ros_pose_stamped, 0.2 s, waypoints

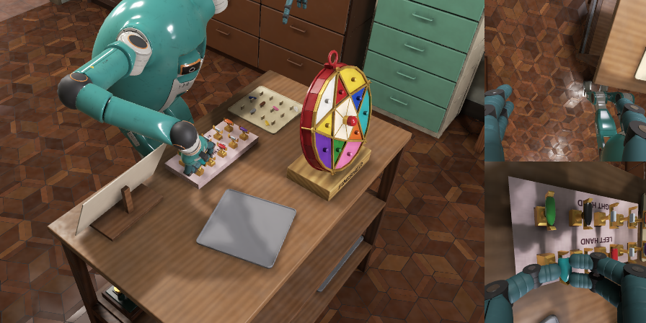R 423 -358 58, -13 50 -86, 13 87 48, 8, tips 0 -13 130, 12 12 131, -12 11 130. L 362 379 211, 1 0 -100, 0 -100 0, 126, tips 0 75 145, 12 -74 147, -12 -74 147. Base. Camera 1063 -1256 1090, -35 64 -68, 87 50 2
right_pose: {position: {x: 0.4231, y: -0.3579, z: 0.0580}, orientation: {x: -0.045, y: -0.963, z: -0.255, w: 0.081}}
right_gripper: {position: 0.0080}
right_thumb: {thumb_x: 0.0000, thumb_y: -0.0134, thumb_z: 0.1297}
right_index: {index_x: 0.0115, index_y: 0.0122, index_z: 0.1306}
right_middle: {middle_x: -0.0115, middle_y: 0.0112, middle_z: 0.1296}
left_pose: {position: {x: 0.3619, y: 0.3788, z: 0.2106}, orientation: {x: 1.000, y: 0.000, z: 0.004, w: 0.001}}
left_gripper: {position: 0.1261}
left_thumb: {thumb_x: 0.0000, thumb_y: 0.0751, thumb_z: 0.1454}
left_index: {index_x: 0.0115, index_y: -0.0741, index_z: 0.1465}
left_middle: {middle_x: -0.0115, middle_y: -0.0741, middle_z: 0.1465}
base: {forward: 0.0000, left: 0.0000, turn_left: 0.000}

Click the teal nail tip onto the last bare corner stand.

right_pose: {position: {x: 0.4237, y: -0.3587, z: 0.0605}, orientation: {x: -0.044, y: -0.963, z: -0.255, w: 0.082}}
right_gripper: {position: 0.0000}
right_thumb: {thumb_x: 0.0000, thumb_y: -0.0104, thumb_z: 0.1278}
right_index: {index_x: 0.0115, index_y: 0.0083, index_z: 0.1286}
right_middle: {middle_x: -0.0115, middle_y: 0.0097, middle_z: 0.1300}
left_pose: {position: {x: 0.3618, y: 0.3786, z: 0.2108}, orientation: {x: 1.000, y: 0.000, z: 0.004, w: 0.001}}
